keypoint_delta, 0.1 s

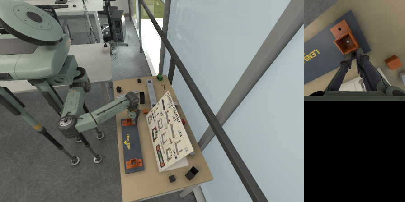R -96 899 578, 0 100 0, 32 0 95, 12. Base. Camera 939, 3 76 65, 100 -4 0

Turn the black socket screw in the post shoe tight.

R501500503513500504487500496 B500500500
